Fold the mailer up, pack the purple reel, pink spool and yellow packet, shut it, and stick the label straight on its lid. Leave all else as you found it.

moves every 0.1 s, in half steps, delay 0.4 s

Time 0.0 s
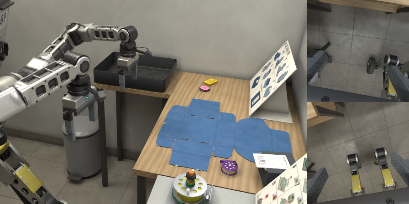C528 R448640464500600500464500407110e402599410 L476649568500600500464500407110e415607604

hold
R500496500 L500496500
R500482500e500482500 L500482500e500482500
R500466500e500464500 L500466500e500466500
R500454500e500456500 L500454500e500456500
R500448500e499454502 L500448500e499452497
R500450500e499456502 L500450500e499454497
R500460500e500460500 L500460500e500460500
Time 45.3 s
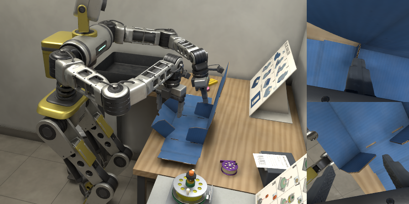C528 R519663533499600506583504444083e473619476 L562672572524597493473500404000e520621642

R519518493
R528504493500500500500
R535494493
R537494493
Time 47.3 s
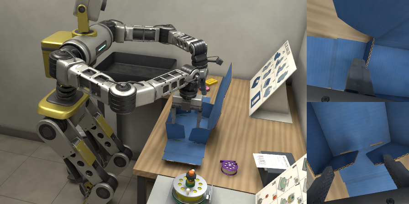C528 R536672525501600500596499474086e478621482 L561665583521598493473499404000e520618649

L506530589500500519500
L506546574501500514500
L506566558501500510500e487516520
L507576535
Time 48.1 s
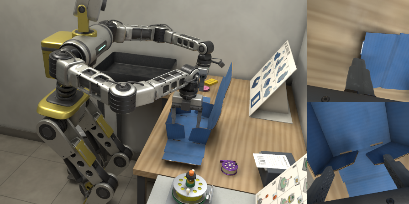C528 R536672525501600500596499474086e478621482 L564681618498600492473491404000e511623670

hold
hold
hold
L503502499
hold
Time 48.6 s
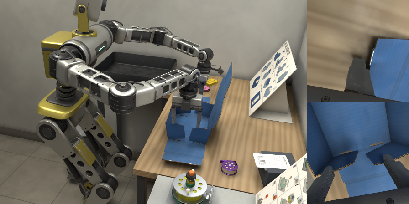C528 R536672525501600500596499474086e478621482 L564689619498600491473491404000e511627670

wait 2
L491508492500494500500
L481508486500490500500
L484478483499492502500
L493444477496496502500
L493424463492500502500
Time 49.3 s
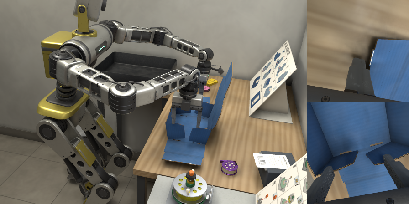C528 R536672525501600500596499474086e478621482 L564689619498600492473491404000e511627670

L490422452492500502500
L490428444489500503500e512476484
L489438442488500504520e512478481
L489450442486500503500e513482480
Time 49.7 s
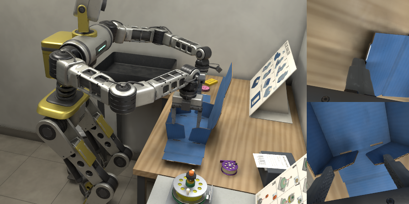C528 R536672525501600500596499474086e478621482 L561684616498599490479490403000e510626671

R499514502501498503489 L488462439486500503539e511492479
R498514499501494503500 L488478439486500503500
R498514499501490503490 L489492442486500503525
L489508442486500503500
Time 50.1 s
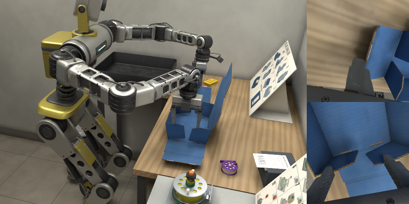C528 R536672525501600500596499473086e478621482 L559668604496598482479482404007e513621667

R497516501500498500493 L488522439487500502522
L489532442492500502500
R496518500 L491538450498500499514
L495544466498496487500
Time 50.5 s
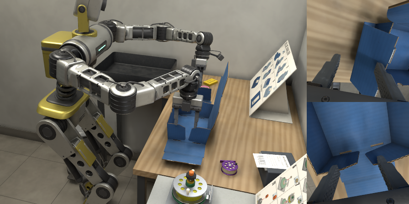C528 R536673525500600500597500477066e478621482 L556662591494596472480472406071e515620663

L497544482496492476500
L496530483496490476500e492508521
L496514476496492479473
L495502474501494479500
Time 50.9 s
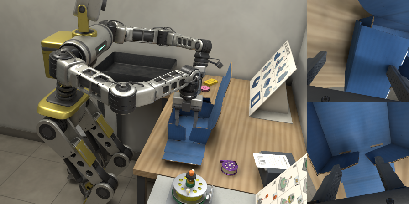C528 R536673525501600500598499478058e478621481 L553667579493594466480466408107e517624657

L496504476508494479466
L496516483518496478500
L499532494525496478500
L501540498531498484500
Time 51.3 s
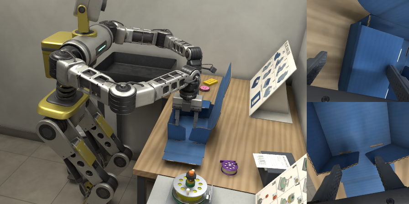C528 R536673525501600500598499478058e478621481 L552674574512592463480466408089e515627659

L502548504536500492500
L503564511537500497500
L503578518537498497500
L504588524537498501500
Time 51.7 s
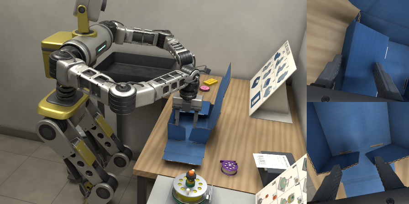C528 R536673525501600500598499478058e478621482 L551676570529592474479480404055e517626654

R508506498 L507506497501500503500
R508506498501500503500 L507508497496500502500
hold
R496506500 L500502500506500499500
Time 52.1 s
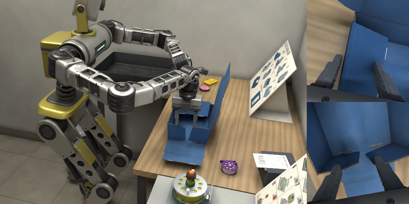C528 R535673525502600500598498478058e478621482 L551676570538592490478499403055e519624646

hold
hold
hold
hold
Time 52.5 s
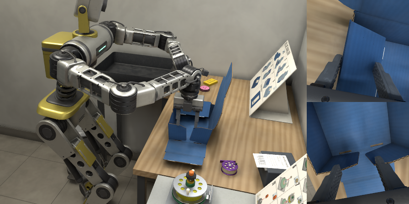C528 R537673525501600500598499478059e478621482 L552677569537592489477498403055e519625646

R497496501500500500460
R500486500500500500540
R510482499499500497540
R517486499501500498540
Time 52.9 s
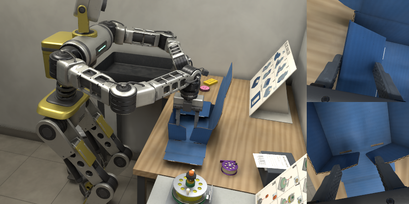C528 R537673525501600500598499478059e478621482 L552677569537592491478499403055e519625645

R513494498500500500540
R504498500500500500540
R500500500500500500534
hold
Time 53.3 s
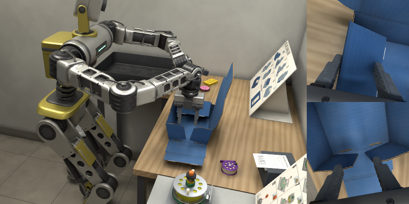C528 R538670524501600500598499478061e479620482 L552676569537592491478499403055e519625645

hold
hold
R501510498500500500503 L500504500500500500463
R504518498499500502500
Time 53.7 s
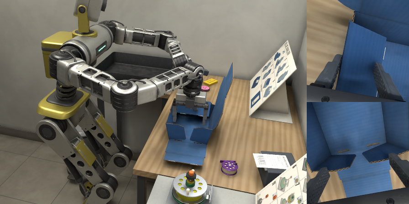C528 R539669524501600500598499478104e479619483 L552676569537592491478499403055e519625645

R504520498
R504518500500500500496 L498506503502500501510
R503514499 L499502506493500507500
R504516498500500500491 L497498508481498516500
L501492510476500520500
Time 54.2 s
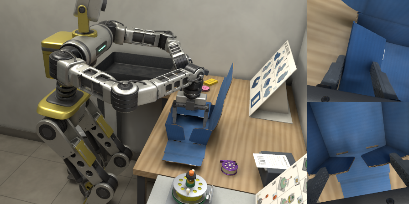C528 R539671524500600500598500478107e480620483 L552676569537592489478497403044e519625646

R500518500500500500490 L502488508475502518500
L504492505484502511500
R497518501501498503492 Le499494506
R497520501
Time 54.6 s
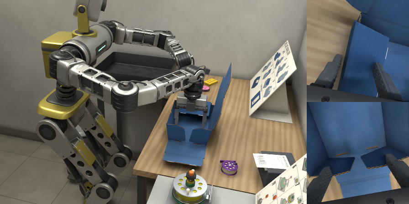C528 R540672524500600500598500478094e480621484 L552675570530593479480485403055e518626650

R497520501502500501494
R497522501
R496520500
hold
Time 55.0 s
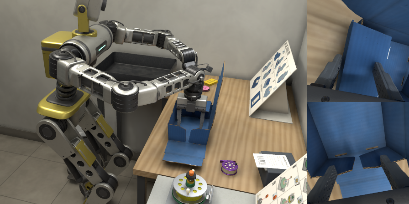C528 R540673524500600500598499479076e480621484 L552673571523592470479474406055e517627656

hold
L500508496504500498500
L501516491508500495500
L501520491510500492500
L501522494514500490500
L499532497522500490500
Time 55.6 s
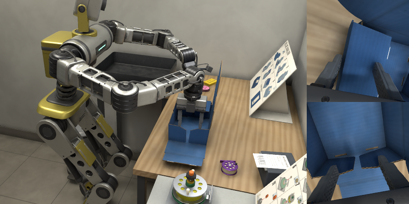C528 R540673524501600500598499479069e480621484 L552673571523592470480474406055e517626656

R496520500499500502497 L502538501531500491503
R494522501 L502540504531500491500
R493520500501500503497 L504536509528498493497
R492522502 L504528512524498496500
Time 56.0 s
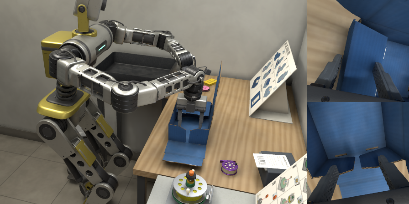C528 R540673524501600500598499479069e480621484 L552677570529593477478483404055e517627652

R492520502 L503520511519500495491
L502512508511500497500
R492522502 L502508508504500500497
L504506509496500502500
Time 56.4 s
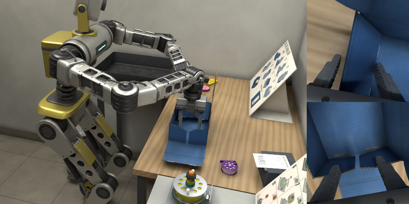C528 R540673524501600499598499479062e480621484 L552684570534594495478503403058e519628643

L505506510489500503482
L505504510483500504500
L503504507482500506490
L503506507489498503475
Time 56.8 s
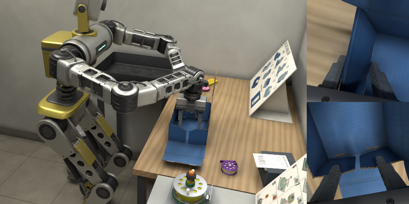C528 R539673524500600500598499479062e480621484 L552688572537593505478514403042e519628639

L503508507497498501500
L502518501e501500498
L502530501
L502538501
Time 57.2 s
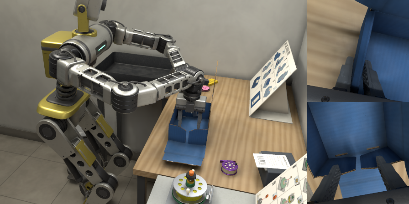C528 R539673524500600500598500479062e480621484 L553688573534594494478502403016e518630646

L502542501502500501506
L502544501
L502540501502500501509
R498520499500500500500
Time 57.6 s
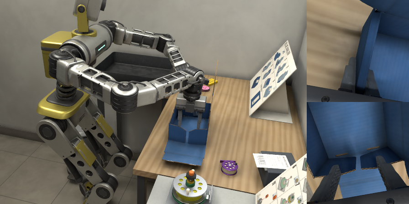C528 R539674525500600500598500479062e480622484 L553688574534594493478500402008e518629648

L502532501
hold
L502532501501498498510
R503502499 L502532501501498498506
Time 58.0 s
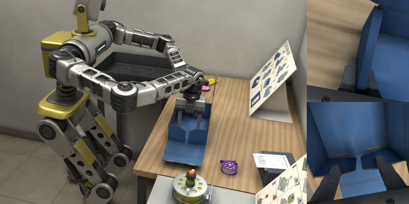C528 R538675524499600500598501479063e480622484 L553690574533594493478500402010e518630647

hold
hold
hold
hold
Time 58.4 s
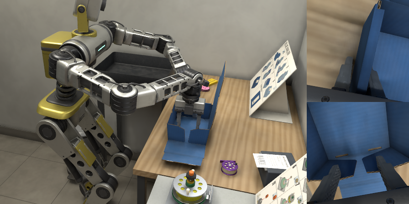C528 R538676524500600500598500479063e479623483 L553691574532594493478500402020e518630647

hold
hold
R506504499
L503530502500500496500
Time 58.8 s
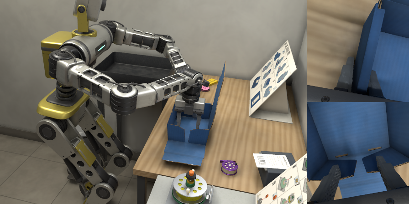C528 R538676524500600500598500479063e479623483 L553691574532595493478500402016e518630647

R504504500
hold
hold
hold
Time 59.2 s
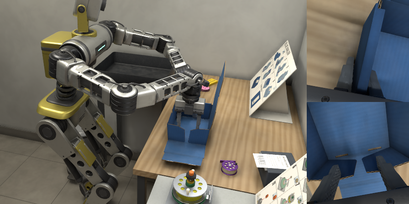C528 R538676524500600500598500478063e479623483 L553691574532595493478500402016e518630647

hold
R503500499
R503484499
R503468499500500500524
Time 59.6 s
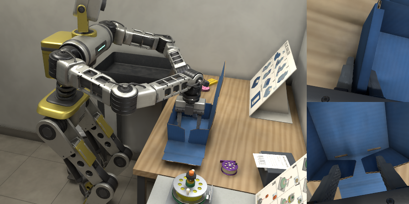C528 R539676524500600500598500478063e479623484 L553691574532594492478500403016e518630647

R500476493500502500500
R499494486
R502506489
R505514496
R503518499
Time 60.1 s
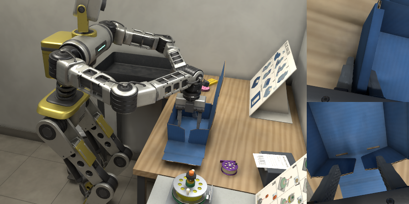C528 R539672524501600500598499479075e479621483 L553691574532594492478500403016e518630647

R502518501499500502493
R500518500
R500518500502500501492
R500520500
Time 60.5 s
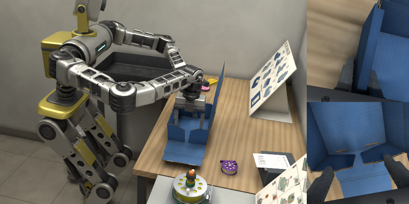C528 R538672522501600500597499478087e479621482 L553691574532594492478500403016e518630647

R500520500499502502494
R498522499
R498522499501500503493
R498524499
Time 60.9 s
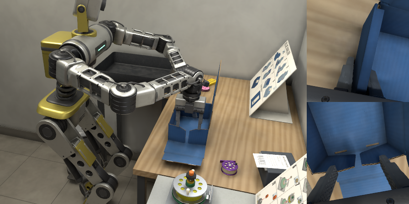C528 R538673523501600500597499478073e479622482 L553691574532594492478500403016e518630647

R501524498
hold
R501520498
R501498498
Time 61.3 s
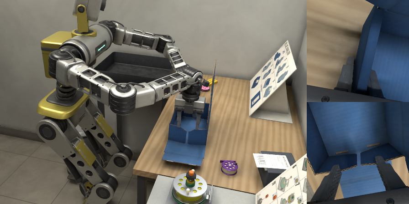C528 R538674523500600500597500477061e478622482 L553691574532594493478500403016e518630647

R501478498e499478494
R503476499e499482497
R503488499e500496500
R503502499500500500500e500500500
hold
R500500496500504500491 L503528502502498497503
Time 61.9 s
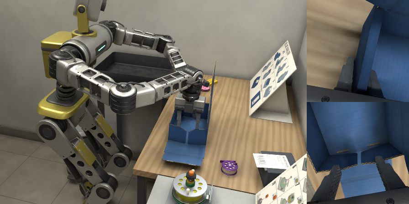C528 R538672523500600500597500477060e479620482 L553691574532594493478500403016e518630647

R488490474502520501500 L503520502502500497500
R474480451502540501489 L502512501
R466482441503552499500 L502510501
R463492442504558500490
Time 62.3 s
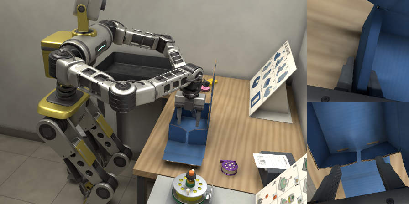C528 R538670523500600500597500477060e478620482 L553691574532594493478500403016e518630647

R467502442503560502500 L502512501499500497500
R475506442503560502492
R487512445503560502500e463502472
R499518445505558503493e472502480
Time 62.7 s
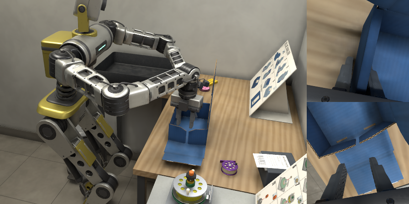C528 R534667515500600501590500457040e472619474 L553690574532594493477501403019e518630647

R507524443505558503500e480506487
R511528444502560504493e488506493
R514526443502560504500
R513528445503558502493
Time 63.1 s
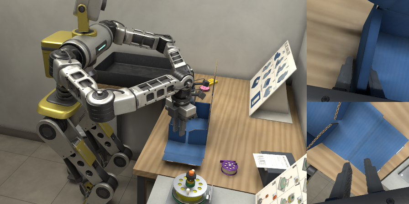C528 R527667501501600504558502418022e462620466 L553690574533594493477501403019e518630647

R511538444503558502500
R511552448503554502500
R508568465502534501500
R505574484500514500500
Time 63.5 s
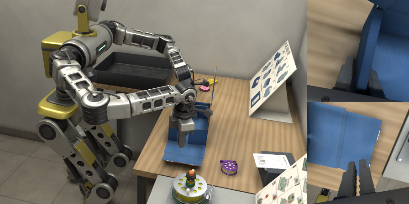C528 R529673489501600506515506401007e459621465 L553690574533594493477501403019e518630647

R503550495
hold
R500502500
hold
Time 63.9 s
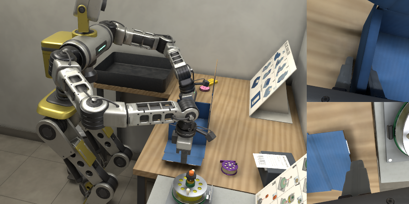C528 R531684478502600508478509403000e458626465 L553690574533594493477501403019e518630647

hold
hold
R500500500
hold
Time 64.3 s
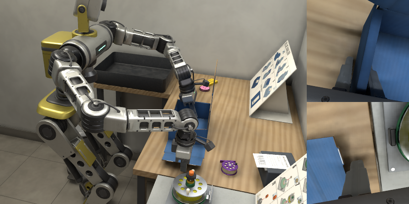C528 R531690478502600508477509403000e458628465 L553690574533594493477501403019e518630647

R502500501
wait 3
R502508508
R503508518
R505478522502500501500
R506440525504500500500
R510422537508500498500e508468498
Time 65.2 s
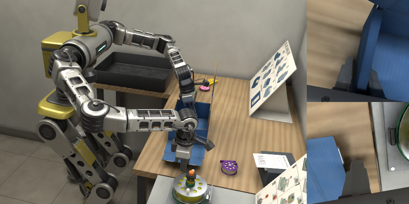C528 R531690478502600508477508403000e458628465 L553690574533594493477501403019e518630647

R511422547508500498500
R514428553511500497500
R515436556513500498520
R515450559514500497500
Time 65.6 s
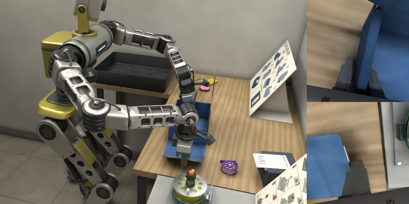C528 R531684482502599510477510403000e459627465 L553690574533594493478501403019e518630647

R517462560514500497527
R515478559514500497500
R515492559514500497525
R515508559514500497500
